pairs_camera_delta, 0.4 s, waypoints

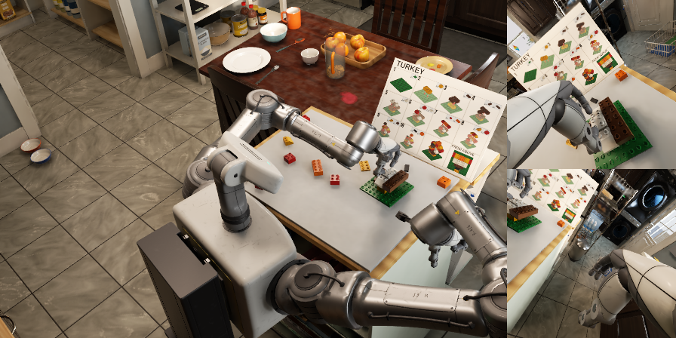R 501 218 1371, 11 73 67, 80 -47 38, 74, tips 11 6 134, 25 96 135, 7 96 135, -11 43 71. L 437 1 1707, 12 72 68, -74 52 -42, 16, tips 16 -28 122, 19 -73 123, 7 -48 68, -11 -47 61. Base. Camera 1291, -11 -73 -67

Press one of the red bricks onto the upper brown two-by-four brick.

R: position x=-1 y=+0 z=+0 rotation rx=+0.0 ry=+0.0 rz=-0.1 grip=+1 thumb thumb_x=+0 thumb_y=+0 thumb_z=+0 index index_x=+0 index_y=+0 index_z=+0 middle middle_x=+0 middle_y=-1 middle_z=+0 ring ring_x=+0 ring_y=+0 ring_z=+0 | L: position x=-35 y=-32 z=-16 rotation rx=+0.0 ry=+0.0 rz=+0.0 grip=+3 thumb thumb_x=+0 thumb_y=+1 thumb_z=+0 index index_x=-1 index_y=-3 index_z=+0 middle middle_x=+0 middle_y=+1 middle_z=+10 ring ring_x=+0 ring_y=+3 ring_z=+9 | base forward=+0 left=-1 turn_left=+0.0
